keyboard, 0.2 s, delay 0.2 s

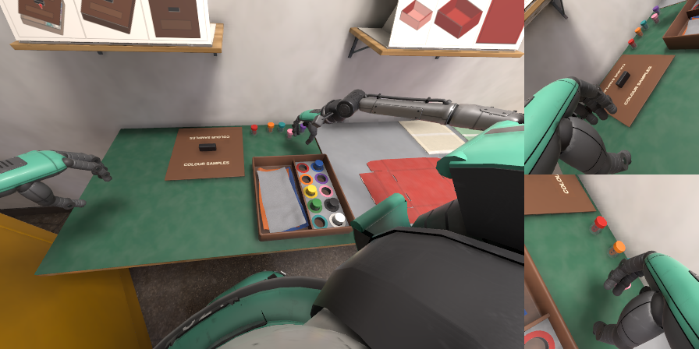R 175 437 519, 0 100 5, -61 -4 79, 42, tips 15 18 125, 24 75 125, 7 75 126, -10 40 66, -21 39 60. L -348 331 200, 11 97 21, -44 24 -87, 50, tips 15 -14 124, 21 -79 126, 4 -79 125, -13 -79 122, -28 -82 109. Base. Head -30 48. Camera 558, 4 80 61, 100 -5 0

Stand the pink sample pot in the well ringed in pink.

R> a5 f3 w30
